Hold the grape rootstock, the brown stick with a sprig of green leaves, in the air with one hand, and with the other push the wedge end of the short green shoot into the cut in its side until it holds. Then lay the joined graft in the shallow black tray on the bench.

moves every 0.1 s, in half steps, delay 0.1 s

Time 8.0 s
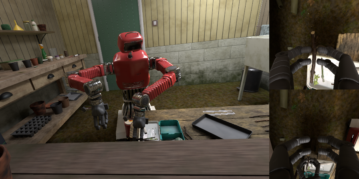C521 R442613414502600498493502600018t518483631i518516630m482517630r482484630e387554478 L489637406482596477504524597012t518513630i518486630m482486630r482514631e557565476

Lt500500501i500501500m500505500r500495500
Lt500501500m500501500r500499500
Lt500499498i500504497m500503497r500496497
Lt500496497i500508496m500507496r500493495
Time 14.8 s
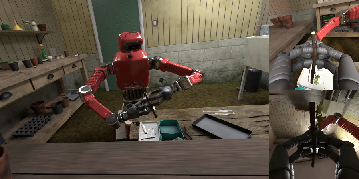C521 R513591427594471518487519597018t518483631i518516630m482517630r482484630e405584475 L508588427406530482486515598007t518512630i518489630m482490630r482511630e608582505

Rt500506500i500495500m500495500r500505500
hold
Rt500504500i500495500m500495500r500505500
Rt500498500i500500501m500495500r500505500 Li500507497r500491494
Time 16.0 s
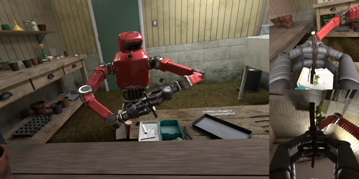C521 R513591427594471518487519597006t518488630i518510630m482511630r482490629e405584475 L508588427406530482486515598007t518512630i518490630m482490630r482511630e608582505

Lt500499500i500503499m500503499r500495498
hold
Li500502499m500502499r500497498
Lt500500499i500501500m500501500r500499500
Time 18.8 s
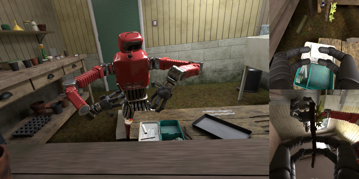C521 R478575430594471518482500598006t518489630i518510630m482511630r482490630e376571485 L513599422440579486491510599019t518518630i518483630m482483631r482518631e601564495

R500496502565478512500 L483524487504498464500
R502496502573476514500e508474493 L483524487506498462500
R500498500581474515500 L483526485506498462500
R500496502585474515500 L483524485506498464500
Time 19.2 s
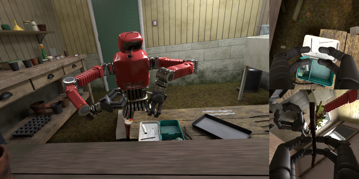C521 R478575430594471518469451582006t518489630i518510630m482511630r482490630e377568484 L511605419464593490492508599019t518518630i518483630m482483631r482518631e588558486

R500498500593472518500e508474493 L483528487506498464500
R500496500595470518500 L483526487504496466500
R502494502595470518500 L485532487504498468500
R500496502595470518500e510474495 L487544487504498470500
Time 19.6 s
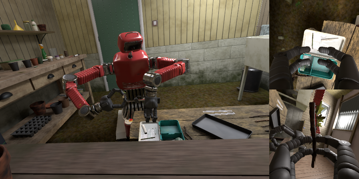C521 R478575430594471518467408523006t518489630i518510630m482511630r482490630e378562482 L508612415489599494491505599019t518518630i518483630m482483631r482518631e572554480

R500496502593470518500 L491554491503498478500
R500496502593470518500 L496560496
R500498502591472518500 L500556498500500496500
R502498500587474517500 L502542498
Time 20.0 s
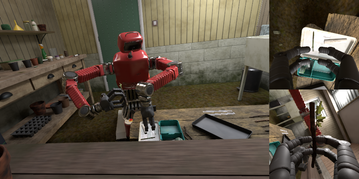C521 R478575430594471518483414452006t518489630i518510630m482511630r482490630e380557481 L507625414502600496491504600019t518518630i518483630m482483631r482518631e560557477

R500496502577476515500 L498524500
R500496502571478512500e502502498 L500512500
R500496502560482510500 L500502502
R500498502550484509500
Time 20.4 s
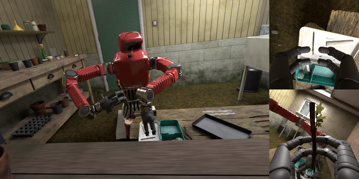C521 R478575430594471518502453412006t518489630i518510630m482511630r482490630e381555481 L507630413503600496491504600019t518518630i518483630m482483631r482518631e560561476

R502496502538488508500e502502498
R500496500526492506500
R498496502514496503500
R500498502506498500500
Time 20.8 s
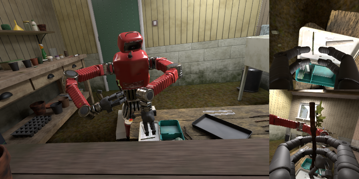C521 R478575430594471518511477403006t518489630i518510630m482511630r482490630e381555481 L507630413502600496491504600019t518518630i518483630m482483631r482518631e560561477

hold
hold
L500496500
L500502500t500497500i500503501m500503500r500497500
L500514500t500497499i500503499m500503498r500496498
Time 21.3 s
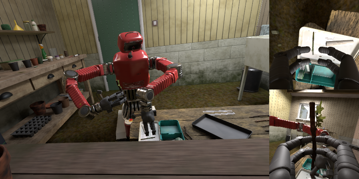C521 R478575430594471518512478403006t518489630i518510630m482511630r482490630e381555481 L507630413502600496491504600019t518518630i518483630m482483631r482518631e560561477

L500526500t500499500i500501500m500501500r500499500
L500534498t500499500i500501500m500501500r500498500
L500534498498500500500t500498499i500504498m500504499r500496498
L502530500t500501500i500500501m500500501r500499500e498510500
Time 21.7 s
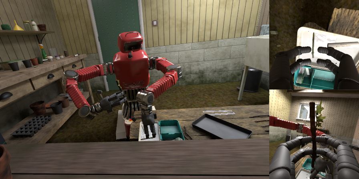C521 R478575430594471518512478403006t518489630i518510630m482511630r482490630e381555481 L507636413502600496491504600014t518515630i518485630m482485630r482515630e559564476

L502518500t500500501m500500501
L500506500t500500501
hold
hold
